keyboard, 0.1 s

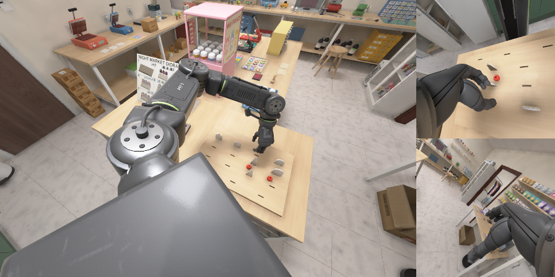R 549 161 -134, 32 92 21, 78 -38 50, 81, tips 13 -10 103, 18 89 104, 3 90 105, -11 90 102, -24 88 86. L 210 518 347, -10 96 25, -11 -26 96, 30, tips 13 -18 104, 20 -60 105, 6 -60 105, -8 -34 55, -18 -33 50. Base. Head 57 54. Camera 1473, 0 80 59, 100 0 0

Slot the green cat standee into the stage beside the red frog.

L> d16 f2 s10 k3 e6 l2
